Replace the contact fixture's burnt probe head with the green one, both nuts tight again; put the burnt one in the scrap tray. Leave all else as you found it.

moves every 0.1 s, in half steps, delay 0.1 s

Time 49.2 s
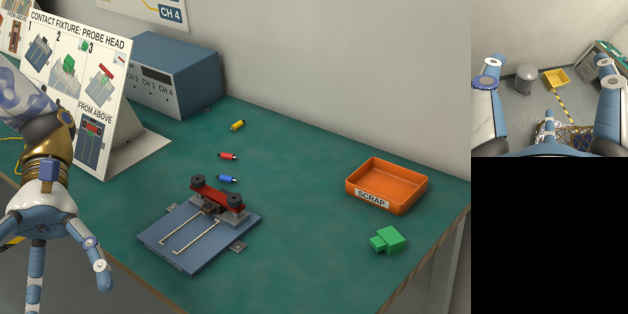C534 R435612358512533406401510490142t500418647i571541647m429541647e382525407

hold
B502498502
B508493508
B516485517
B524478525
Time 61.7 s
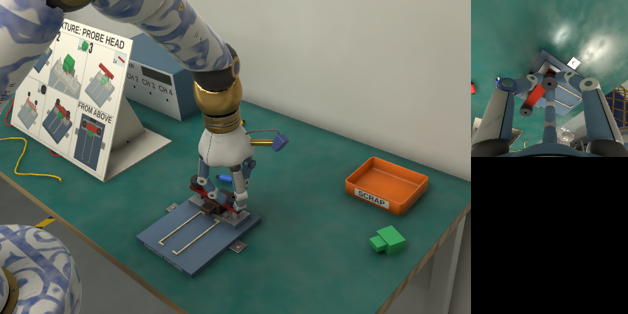C534 R488645436501600500432500427024t500479647i519509647m485511647e459527383

R502498500500578502500t500499499i501501499m499500499
R502500498500602500500t500498499i501501499m498501499
R500500500498610500500t500495500i504503500m494503500
R500498500498612500500t500495500i504504500m492503500
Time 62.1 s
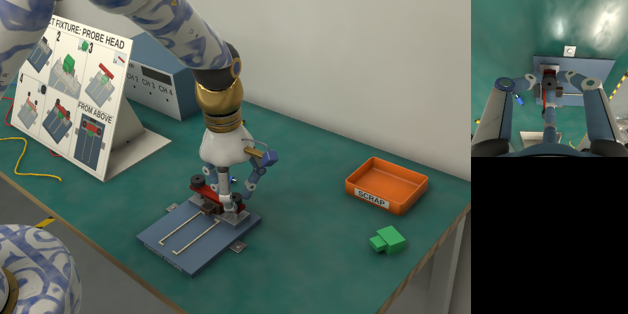C534 R488644436500600500401500486030t500476646i521510647m483512646e455525388

R500500500498614500500
R498500500500614500500
R500500500500612500500m499500501
R500500498500612502500
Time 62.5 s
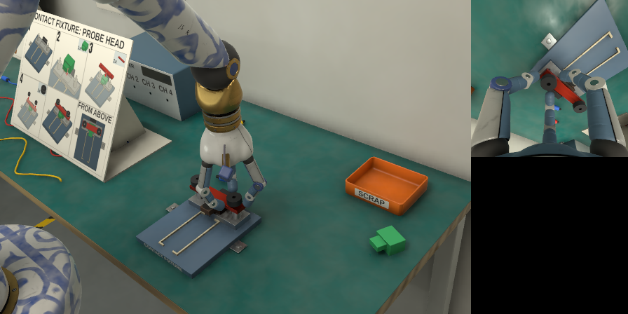C534 R488644436500600500431500572039t500473646i524513647m476514646e450523394

R500500500498612502500
R500498500498614500500
R500498500498614500500
R500500500500612500500
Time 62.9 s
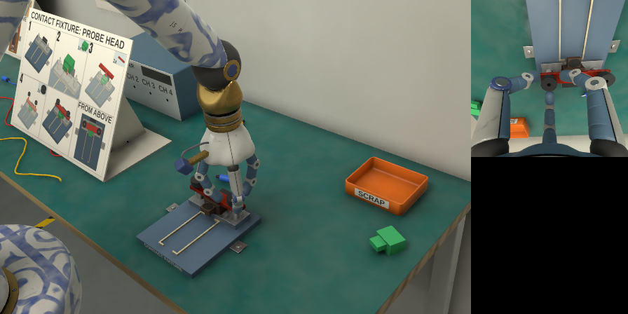C534 R488644436500600500498500600039t500473646i524513647m476514647e446523400

R500500500500612500500
R500500500498612500500
R498500500498614500500
R500500500500612500500
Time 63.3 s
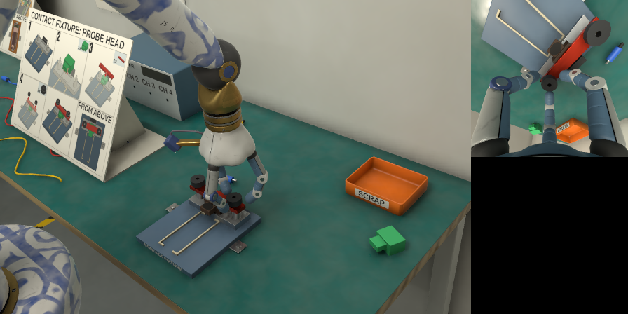C534 R488644436500600500573500568039t500473646i524513647m476514647e441523406

R500498498500612500500
R500498498498612500500
R498500500498612500500
R500500500500612498500
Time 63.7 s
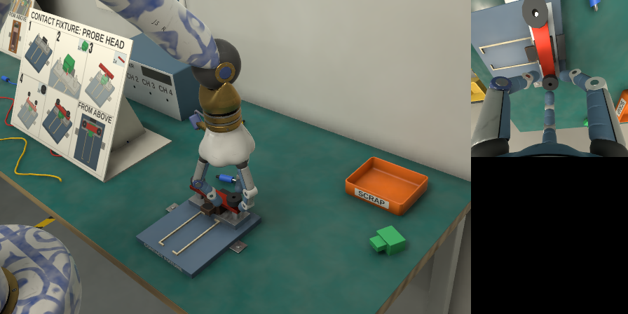C534 R488644436500600500600500491039t500473646i524513647m476514647e437524412

R500500500500612498500
R500500500500612500500
R500500500500612500500
R500500500498612500500
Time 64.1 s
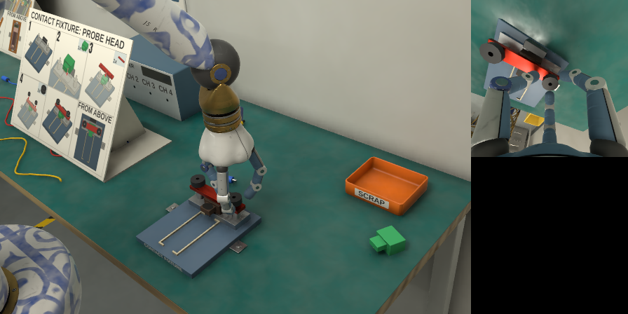C534 R488644436500600501560500420039t500473646i524513647m476514647e432526417

R498500500498612500500
R500500500500612500500
R500500500500612500500
R500500500500612500500
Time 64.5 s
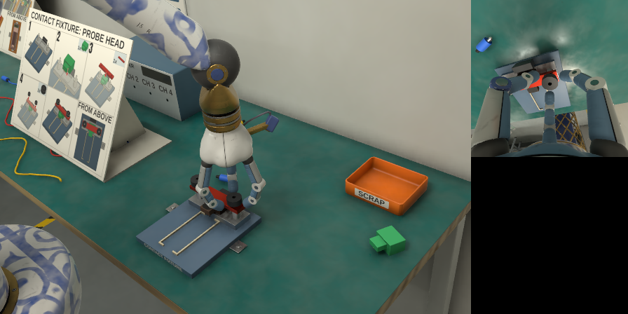C534 R488644436500600500480500402039t500473646i524513647m476514647e427529424

R500500500498612500500
R500500498498612500500
R500500500500612500500
R498500500500606500500
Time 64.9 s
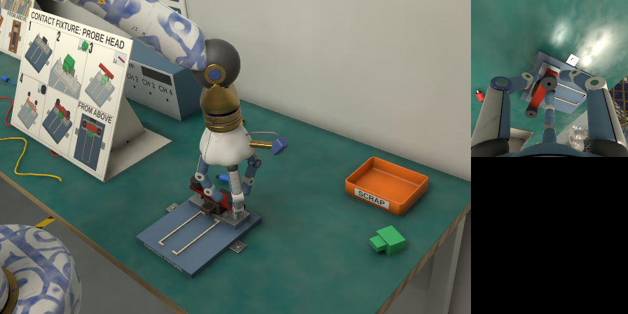C534 R488644436500600500414500450039t500473646i524513647m476514647e423534430

R500500500498566500500
hold
hold
hold
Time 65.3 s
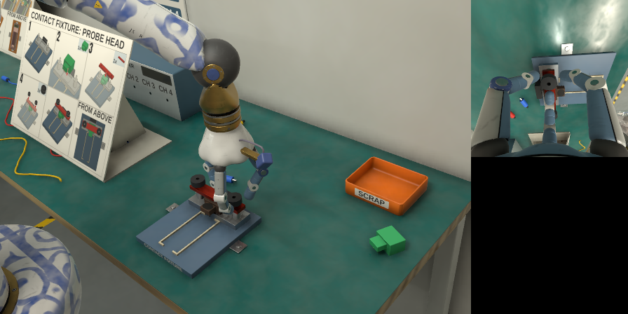C534 R488644436500600500403500477039t500473646i524513647m476514647e421536432

Rt500504500i495498500m505497500
R500500500
Rt500504500m505497500
R502502500500496500500t500504501i495497500m505497500
R502500500500492500500t500504501i496497500m505497500
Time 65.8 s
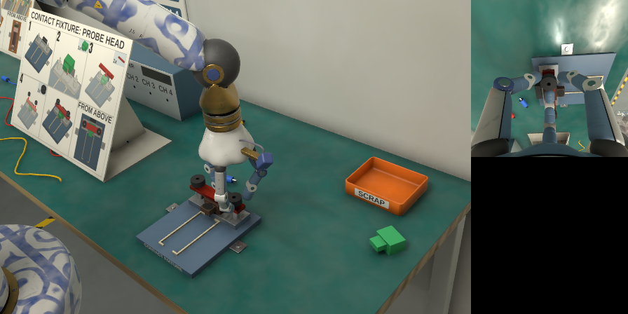C534 R488644436500600500403500476029t500477646i520512647m481511647e421536432

R500500498500486500500t500505500i496497500m505497500
R500500498500468500500t500503499i497498499m504497498
R500500500500448500500t500507496i491495495m510494494
R500500500502420500500t500512494i486491492m515492491
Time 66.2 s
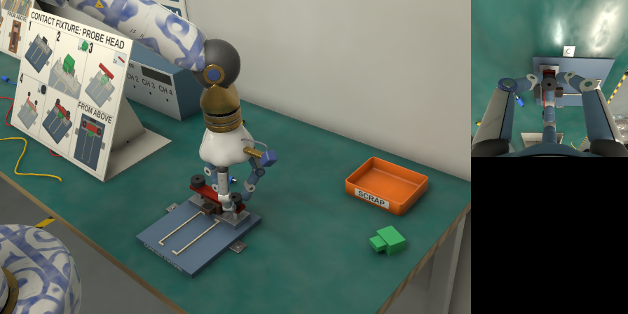C534 R488645436500600499409500459024t500479647i517511647m483509648e423534431

R500500500502400500500t500512494i486490491m517492490
R500498500500390500500m516493492
R500498500500388500500
R500498500502388500500e519482475
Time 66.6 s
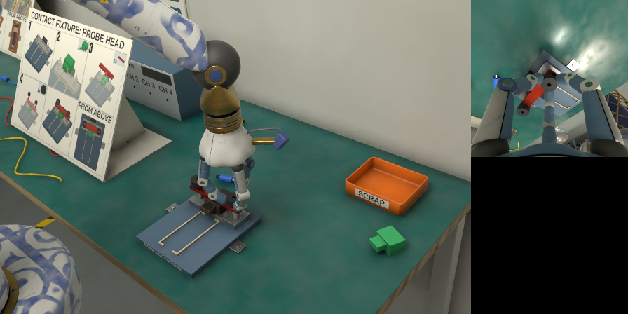C534 R488645436500600500460500408022t500480646i516511646m484509646e427530425

R500498500502388500500i487489492
R500498500500388500500
R500498500500388500500
R500498500500388500500
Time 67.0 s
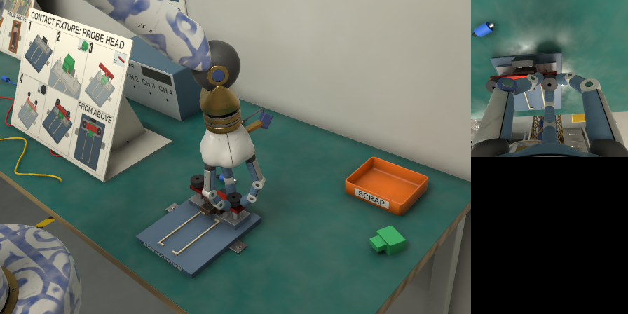C534 R488645436500600500542500409022t500481646i516511646m484509646e431526419

R500498500502390500500
R500498502502390502500
R498498500500388502500
R498498502500388500500
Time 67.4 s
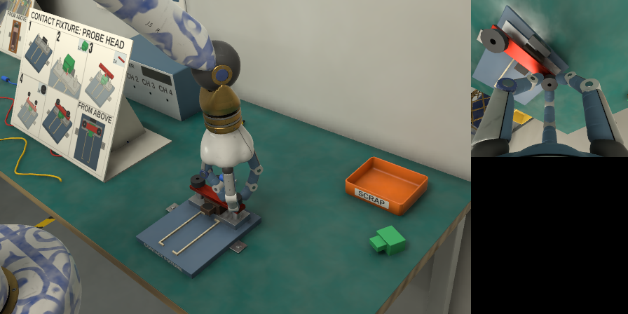C534 R489645436500600500595500469022t500481646i516511646m484509646e436524413

R498498502502388500500
R498498500502388500500
R498498500500388500500
R498498500500390502500i487489492m517493491
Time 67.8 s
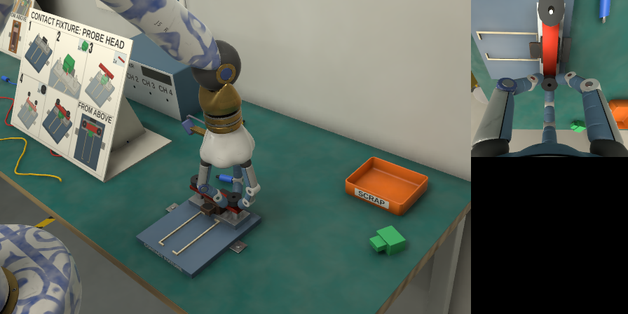C534 R489645436500600500586499551022t500481646i516511646m484509647e441523406

R498498500500390502500
R498498500500388500500
R498498500500388500500
R498498500500388502500
